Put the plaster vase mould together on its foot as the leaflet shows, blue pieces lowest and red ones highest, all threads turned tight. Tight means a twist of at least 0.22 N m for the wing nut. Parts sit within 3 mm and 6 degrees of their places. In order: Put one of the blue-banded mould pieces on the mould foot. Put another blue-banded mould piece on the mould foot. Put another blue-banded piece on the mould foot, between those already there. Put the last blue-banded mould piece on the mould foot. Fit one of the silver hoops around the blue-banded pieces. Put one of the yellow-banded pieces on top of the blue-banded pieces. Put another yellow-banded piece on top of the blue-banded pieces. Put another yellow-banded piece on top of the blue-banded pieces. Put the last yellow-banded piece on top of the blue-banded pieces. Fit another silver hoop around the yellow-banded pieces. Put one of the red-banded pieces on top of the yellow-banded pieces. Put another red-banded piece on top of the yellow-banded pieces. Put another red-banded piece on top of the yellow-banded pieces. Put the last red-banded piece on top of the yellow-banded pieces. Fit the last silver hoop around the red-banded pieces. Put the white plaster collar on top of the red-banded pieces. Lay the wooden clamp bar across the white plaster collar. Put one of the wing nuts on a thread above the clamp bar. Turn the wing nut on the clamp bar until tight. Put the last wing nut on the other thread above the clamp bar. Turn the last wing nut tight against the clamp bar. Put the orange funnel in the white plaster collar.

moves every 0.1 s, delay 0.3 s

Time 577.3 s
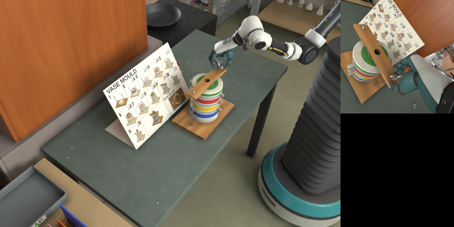C546 R559732543500600500401500516029t515525624i524569626m507568625r490540566l479539560e653720554

R502500499i500493499m500495500
Rt500505500i500494500m500495500
Rt500506500i500499500m500500499
Rt500506500i500501500
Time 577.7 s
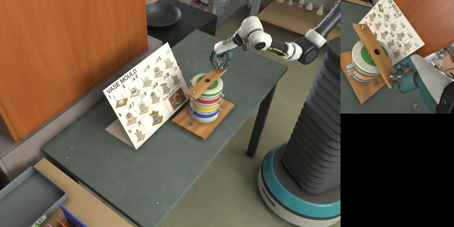C546 R559732543500600500401500516018t515530625i524562626m507563626r490540566l479539560e653720555

Rt500506498i499495498m499496498l500500499
Rt502518493i498487496m499488496r500500498l501501498
Rt503529487i497481493m499482493r500500497l501500497
Rt504532484i496481492m499481491l501501497
